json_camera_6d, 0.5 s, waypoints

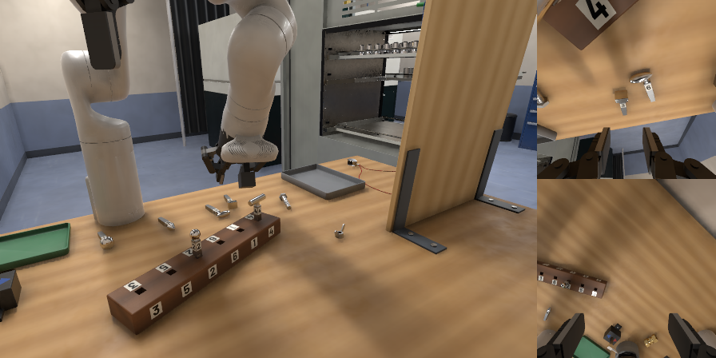R -136 -78 194, 3 94 34, -34 33 -88, 85. L -75 -10 664, -23 56 80, -95 4 -30, 36. Camera 303, -3 -94 -34
{"right": {"position": [-0.136, -0.078, 0.194], "rotation": [0.941, 0.090, -0.326, -0.336, 0.331, -0.881], "gripper": 0.085}, "left": {"position": [-0.075, -0.010, 0.664], "rotation": [0.200, 0.830, -0.520, -0.953, 0.043, -0.299], "gripper": 0.036}}

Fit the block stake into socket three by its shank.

{"right": {"position": [-0.136, -0.077, 0.194], "rotation": [0.941, 0.090, -0.326, -0.336, 0.331, -0.882], "gripper": 0.085}, "left": {"position": [-0.082, 0.029, 0.709], "rotation": [0.307, 0.822, -0.480, -0.929, 0.149, -0.339], "gripper": 0.036}}
